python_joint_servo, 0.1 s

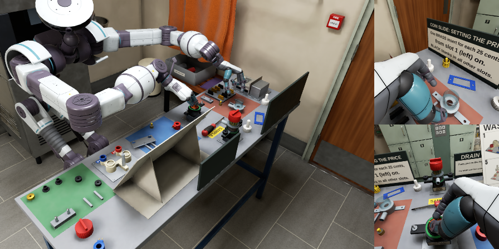R joints 126 20 -91 111 41 -82 138, 754 182 101, 30 55 -78, 87 -48 -1, 0, tips 23 45 152, 25 70 154, 8 56 79. L joints 113 63 -72 98 50 -68 98, 894 405 108, 40 -35 -85, -66 -75 0, 38, tips 21 -18 153, 21 -98 155, 9 -54 93. Torso joints 326. Base. Camera 1272 -976 915, -34 72 -60, 88 47 6
right.servo_j([2.199, 0.344, -1.581, 1.937, 0.717, -1.437, 2.401])
right.gripper.move(0.000)
right.move_thumb(0.023, 0.045, 0.152)
right.move_index(0.025, 0.070, 0.154)
right.move_middle(0.008, 0.056, 0.079)
left.servo_j([1.979, 1.102, -1.252, 1.718, 0.881, -1.186, 1.711])
left.gripper.move(0.038)
left.move_thumb(0.021, -0.018, 0.153)
left.move_index(0.021, -0.098, 0.155)
left.move_middle(0.009, -0.054, 0.093)
torso.move(0.326)
base.move(0.000, 0.000, 0.000)

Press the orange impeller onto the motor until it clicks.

right.servo_j([2.198, 0.344, -1.583, 1.938, 0.716, -1.436, 2.401])
right.move_thumb(0.024, 0.047, 0.152)
right.move_index(0.024, 0.066, 0.153)
left.servo_j([1.979, 1.100, -1.252, 1.716, 0.880, -1.186, 1.711])
left.move_thumb(0.021, -0.017, 0.153)
base.move(0.000, 0.000, 0.001)
